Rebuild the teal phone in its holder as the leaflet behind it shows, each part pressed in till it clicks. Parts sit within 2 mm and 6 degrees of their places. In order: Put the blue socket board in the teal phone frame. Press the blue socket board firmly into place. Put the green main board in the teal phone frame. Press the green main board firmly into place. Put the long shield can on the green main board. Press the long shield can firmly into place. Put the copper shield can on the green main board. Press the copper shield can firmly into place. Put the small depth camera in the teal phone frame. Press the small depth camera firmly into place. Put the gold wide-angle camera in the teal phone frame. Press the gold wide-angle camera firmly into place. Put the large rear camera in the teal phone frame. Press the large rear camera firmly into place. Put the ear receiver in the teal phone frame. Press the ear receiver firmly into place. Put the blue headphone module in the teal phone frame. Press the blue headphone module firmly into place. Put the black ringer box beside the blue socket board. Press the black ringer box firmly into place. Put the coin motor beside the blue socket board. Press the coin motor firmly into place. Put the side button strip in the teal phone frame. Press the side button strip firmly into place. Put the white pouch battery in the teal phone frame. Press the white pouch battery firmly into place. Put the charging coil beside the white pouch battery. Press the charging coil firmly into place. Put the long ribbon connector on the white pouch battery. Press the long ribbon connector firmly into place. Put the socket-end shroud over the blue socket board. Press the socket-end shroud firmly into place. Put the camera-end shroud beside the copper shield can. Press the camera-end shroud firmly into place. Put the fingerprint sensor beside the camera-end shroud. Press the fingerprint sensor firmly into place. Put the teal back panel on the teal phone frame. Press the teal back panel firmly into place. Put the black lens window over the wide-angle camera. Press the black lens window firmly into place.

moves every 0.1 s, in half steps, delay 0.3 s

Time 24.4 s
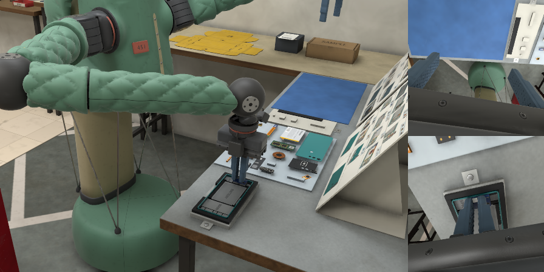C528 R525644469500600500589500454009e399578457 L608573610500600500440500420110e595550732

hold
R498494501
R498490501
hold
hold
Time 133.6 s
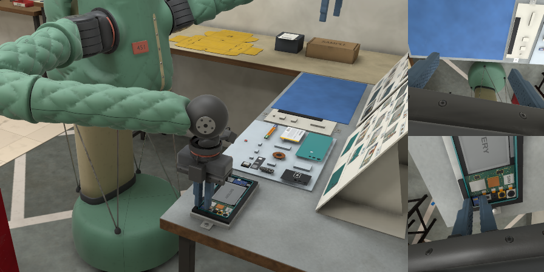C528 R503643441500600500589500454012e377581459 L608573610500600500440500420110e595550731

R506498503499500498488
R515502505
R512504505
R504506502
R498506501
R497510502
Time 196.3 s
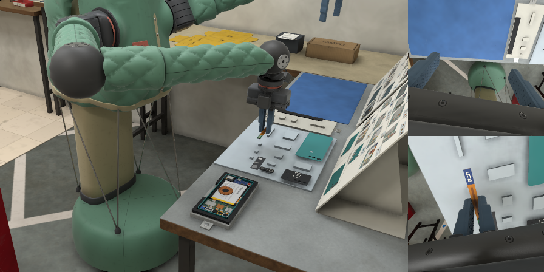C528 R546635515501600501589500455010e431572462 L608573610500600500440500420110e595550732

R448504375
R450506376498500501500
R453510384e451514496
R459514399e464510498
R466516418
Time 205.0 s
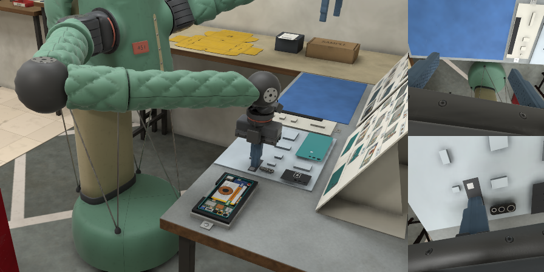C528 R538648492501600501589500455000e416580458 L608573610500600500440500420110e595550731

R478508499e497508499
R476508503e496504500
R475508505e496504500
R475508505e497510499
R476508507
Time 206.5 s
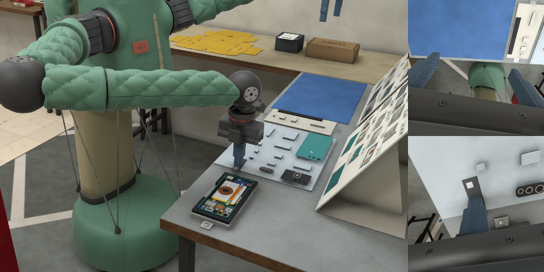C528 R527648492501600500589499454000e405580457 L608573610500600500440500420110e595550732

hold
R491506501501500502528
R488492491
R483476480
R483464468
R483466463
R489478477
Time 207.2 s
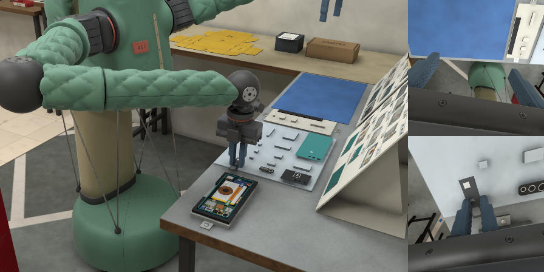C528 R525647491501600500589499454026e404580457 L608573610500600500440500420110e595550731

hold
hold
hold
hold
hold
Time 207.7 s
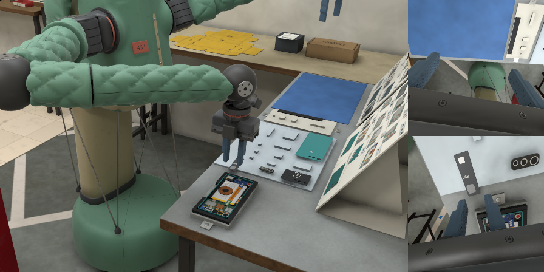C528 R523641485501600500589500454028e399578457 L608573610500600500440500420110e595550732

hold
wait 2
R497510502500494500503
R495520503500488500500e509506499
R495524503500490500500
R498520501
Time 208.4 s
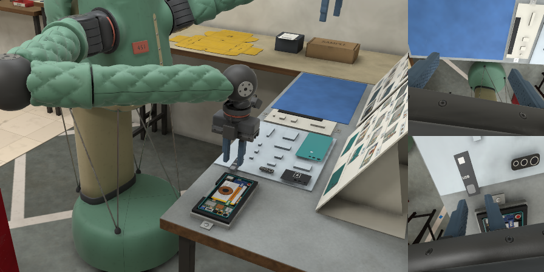C528 R523642485500600500589500454028e399578457 L608573610500600500440500420110e595550732

R498516501
R498510501
R498504501
hold
hold
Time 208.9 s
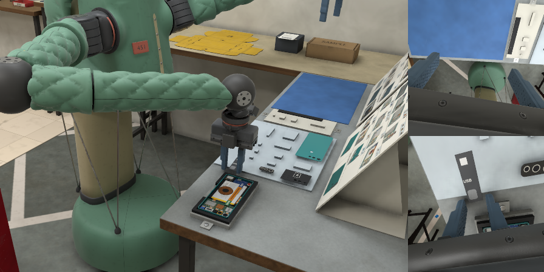C528 R522648485500600500591500459031e399580457 L608573610500600500440500420110e595550732

R498498501500500500497
R498498501500500500496
hold
R498498501500500500497
hold
R498496501500500500497
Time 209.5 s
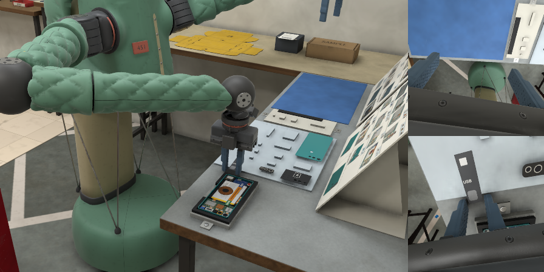C528 R522648485500600500591500459027e399580457 L608573610500600500440500420110e595550732

hold
R498498501500500500497
R498498501
hold
R498494501500500500496
R498490501500500500508
R498484501
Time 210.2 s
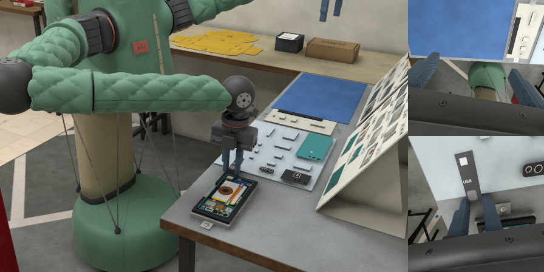C528 R522648485500600500591500459021e399580457 L608573610500600500440500420110e595550732

R498476501
R498474501
R500474500
R500482500
R498490501
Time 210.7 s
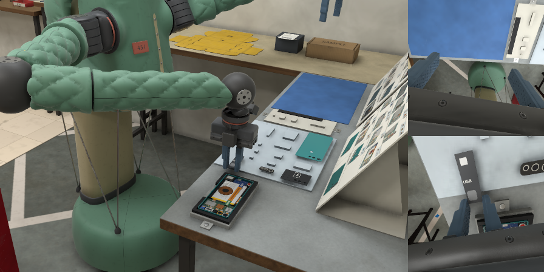C528 R522646485500600500591500459021e399579457 L608573610500600500440500420110e595550732

hold
hold
hold
hold
hold
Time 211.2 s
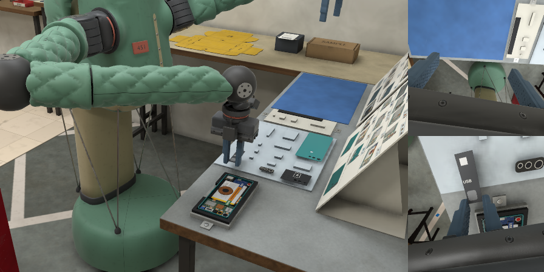C528 R522642485500600500591500459021e399578457 L608573610500600500440500420110e595550732

R497486499500510500500
R497472495500524500500
R493464488500550500500e501482502
R492466482500572500500
R490472478498586501500
R488480475498596501500
R487490473499596498500e498498501
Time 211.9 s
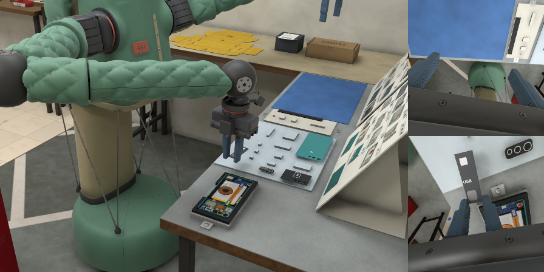C528 R521637483500600500578500437021e397576458 L608573610500600500440500420110e595550732

R488498472499596498500e496498500
R488508475500594500500e500502500
R488516479500584500500e497508499
R491520484500566500500
R494520490500548500500
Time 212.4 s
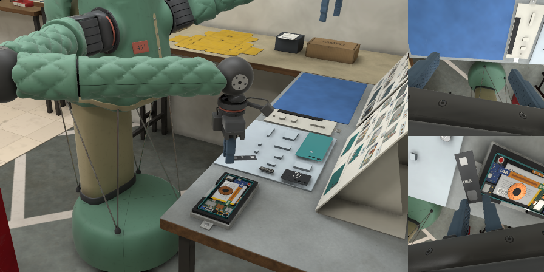C528 R518635476500600500503500400021e393574458 L608573610500600500440500420110e595550732

R496522493500530500500
R498522497500514500500
R497520499
R498514501
R498506501
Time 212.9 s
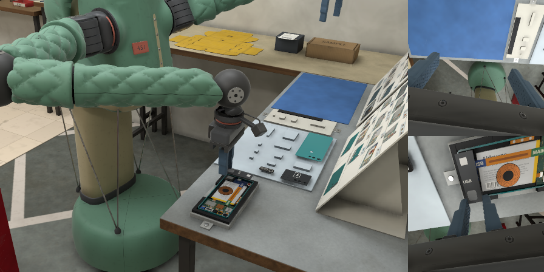C528 R517641473500600501457500410021e391576458 L608573610500600500440500420110e595550731

hold
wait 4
R501496502
hold
hold
hold
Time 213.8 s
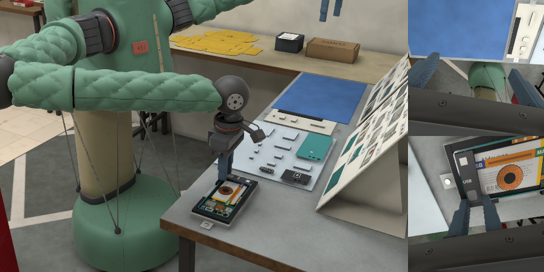C528 R517644472500600500456500410021e391578458 L608573610500600500440500420110e595550731

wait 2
R498498501500502500509
hold
R498498501499500498510
R498496501499500498504
R498494501
R498492501
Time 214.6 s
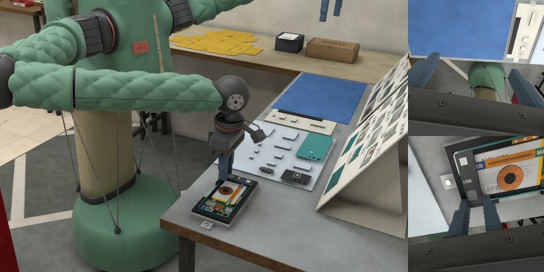C528 R517644472500600501456500410022e391578458 L608573610500600500440500420110e595550731

R498492501
hold
hold
hold
hold
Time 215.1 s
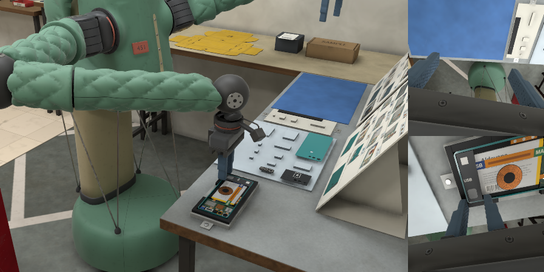C528 R517643472500600500456500410026e391578458 L608573610500600500440500420110e595550731

hold
R515494494498500501475
R532492483498502501500
R537496480e553496499
R532504483500502500500e541498499
R518506492
R505506497
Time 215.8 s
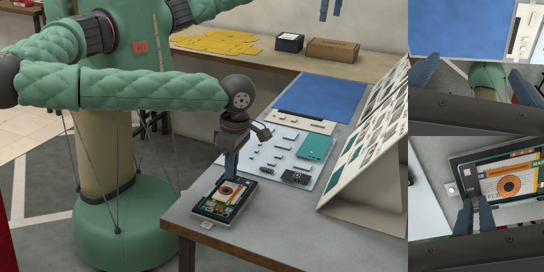C528 R521643470500600500455500411000e394577458 L608573610500600500440500420110e595550731

R497508499
R498512501
R498518501
R498524501
hold
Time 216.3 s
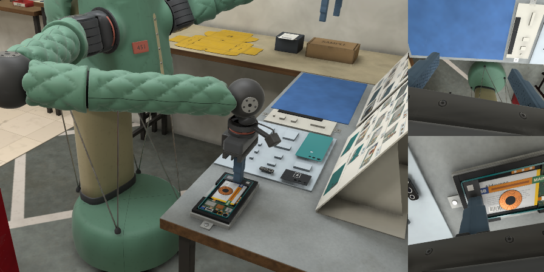C528 R525644468500600500454500411000e399577458 L608573610500600500440500420110e595550732

hold
R500502500501500502540
R508480502500500500540
R543458510502500499540
R585440527501500497540e595474507
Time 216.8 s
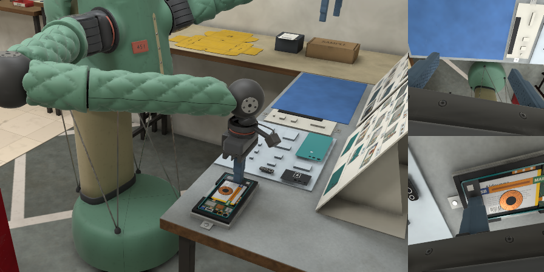C528 R525644468500600499454499411000e399577457 L608573610500600500440500420110e595550731

R613460534499500498527e621478512
R624480534e634486519
R613502526e626504521
R591512521
R562524515
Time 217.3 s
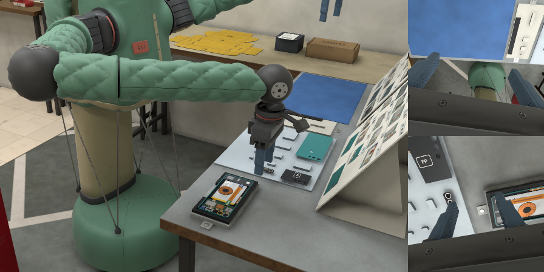C528 R544636472500600500454500411059e414573459 L608573610500600500440500420110e595550732

R538524510
R516516504
hold
hold
hold
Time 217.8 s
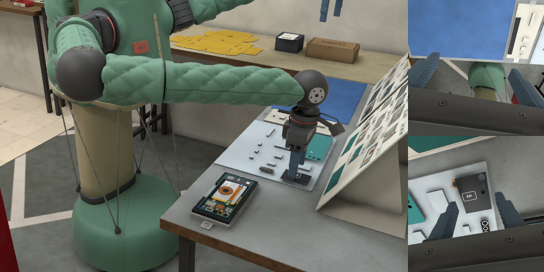C528 R563641477500600500454500411059e436574463 L608573610500600500440500420110e595550732

hold
hold
hold
R496498498
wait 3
R497510499
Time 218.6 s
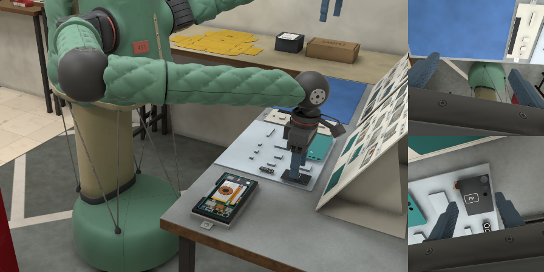C528 R563641477500600500454500411059e437575463 L608573610500600500440500420110e595550732

R497520499
R497524499
R497516499
R497508499
hold
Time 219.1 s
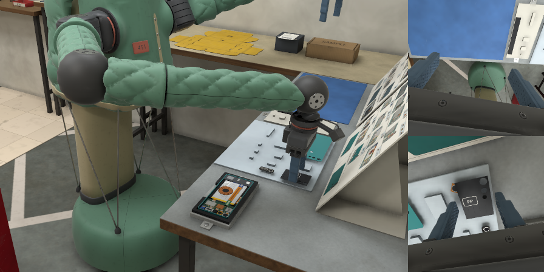C528 R563645476500600500454500411059e437576463 L608573610500600500440500420110e595550732

R498498501500500500497
R498498501500500500496
hold
R497498499500500500497
hold
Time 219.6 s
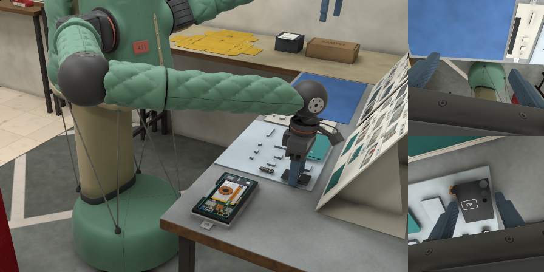C528 R563647476500600500454500411055e437577463 L608573610500600500440500420110e595550732

R498496501500500500497
hold
R498496501500500500497
R497498499
hold
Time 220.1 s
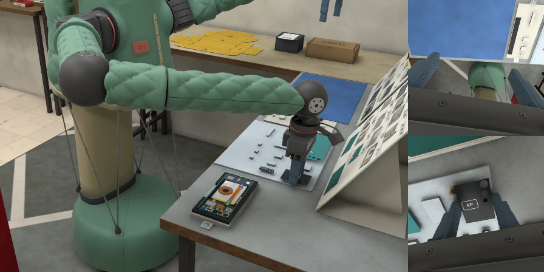C528 R563646476500600500454500411050e437577463 L608573610500600500440500420110e595550732

R497496499500500500496
R497492499500500500508
R498486501
R497480502
R497474502
R497474499
R497478499
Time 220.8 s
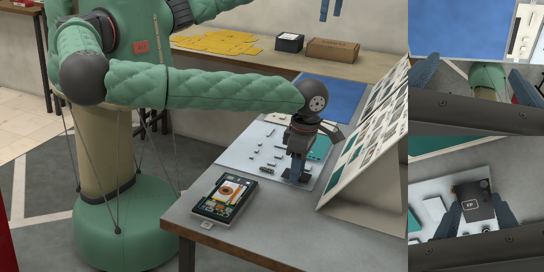C528 R563645476500600500454500411049e437577463 L608573610500600500440500420110e595550732

R497486499
hold
hold
hold
R485486490
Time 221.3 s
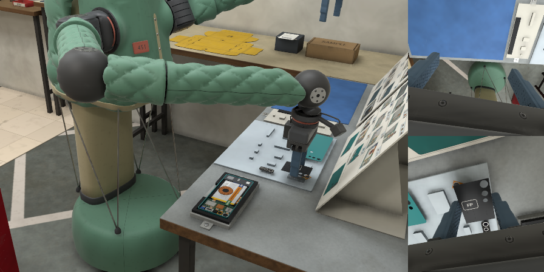C528 R563641476500600500454500411049e437575463 L608573610500600500440500420110e595550732

R469474479
R440468461e452492489
R415472446e431494485
R398480432e411504483
R390488428e408512485
R392498427e408512489
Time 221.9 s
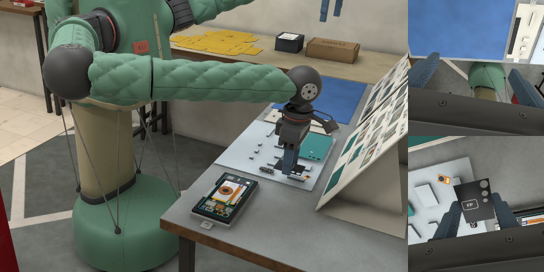C528 R554636470500600500454500411049e430573461 L608573610500600500440500420110e595550732

R393502428e413512493
R399510431
R408514438
R428518452
R449520468
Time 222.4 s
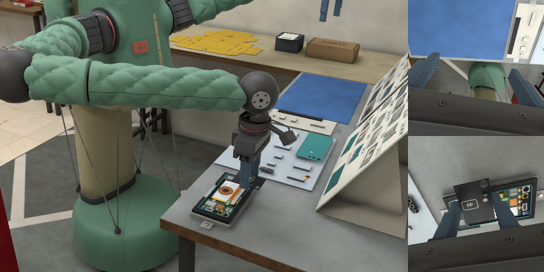C528 R526635451500600500454500411049e402574458 L608573610500600500440500420110e595550732

R468524482
R482522490
R491518496
R497512502
R499506503
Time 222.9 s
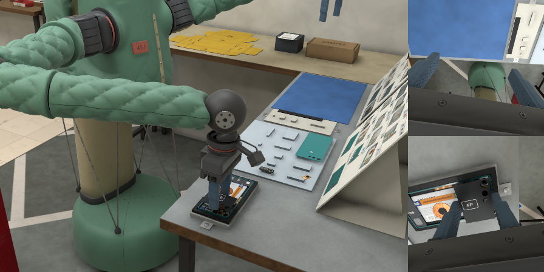C528 R512641441500600500454500411049e386578458 L608573610500600500440500420110e595550732

hold
hold
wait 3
R499496503
R501496506
hold
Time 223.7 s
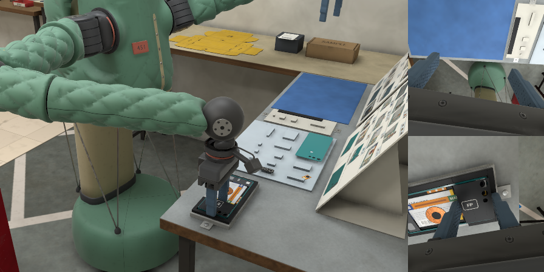C528 R511644441500600500454500411049e385580458 L608573610500600500440500420110e595550731

hold
hold
R501494506
R502492508
hold
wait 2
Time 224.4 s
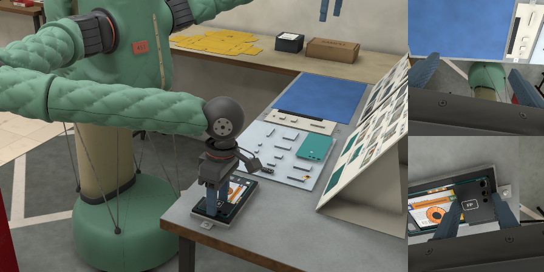C528 R511644441499600499454499411050e386580458 L608573610500600500440500420110e595550731

hold
hold
R503496510
R504496511
R505494513
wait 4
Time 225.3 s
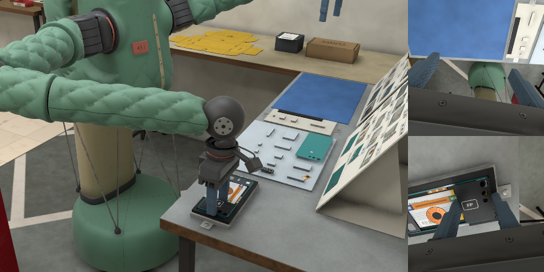C528 R511644441499600499454498411050e386579458 L608573609500600500440500420110e595550732

R505496513
R505496516e513496499
hold
hold
R505494516503500498508
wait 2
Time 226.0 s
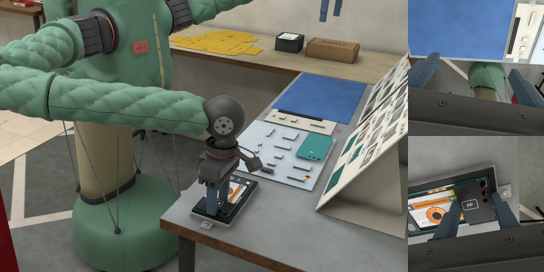C528 R511644441499600498454498411050e386578458 L608573609500600500440500420110e595550732

hold
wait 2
R506498515502500499509
R505498513500500500500
hold
hold
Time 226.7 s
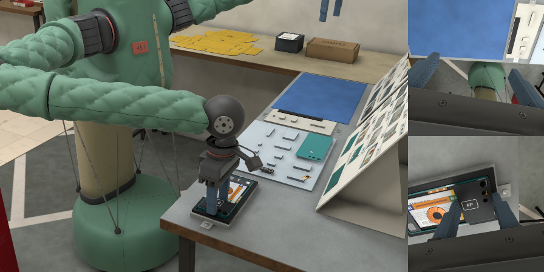C528 R511644441499600498454498411049e386578458 L608573610500600500440500420110e595550732

hold
R498498501
hold
hold
R499494503500500500526
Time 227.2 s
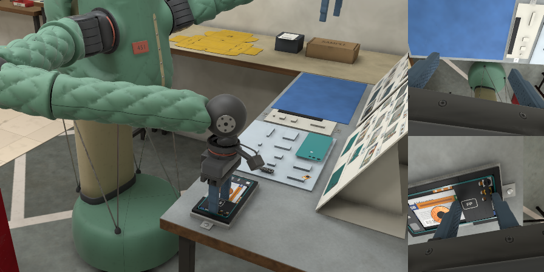C528 R512644442499600498454498411049e387578458 L608573610500600500440500420110e595550732

R498492501
R495492499
R491494496502500499500
R491496496503500498500
R493496495
hold
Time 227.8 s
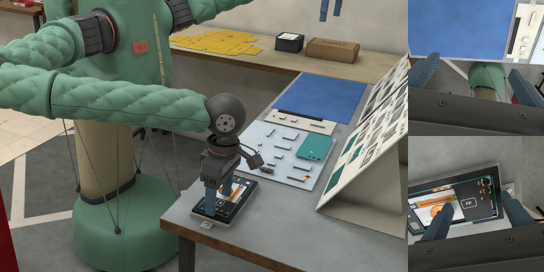C528 R511643442499600498454498411075e386578458 L608573610500600500440500420110e595550731

hold
hold
R499502503
R499508503
hold
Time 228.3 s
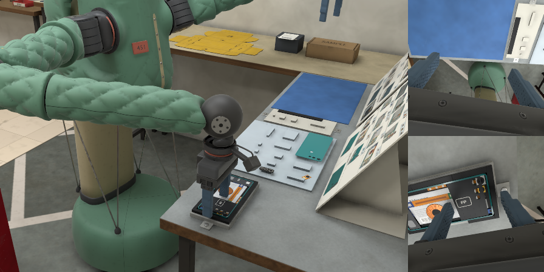C528 R510643441500600500454500411075e385579458 L608573610500600500440500420110e595550732

R498500501
R496496498
R496496493
R495496491
R493496492
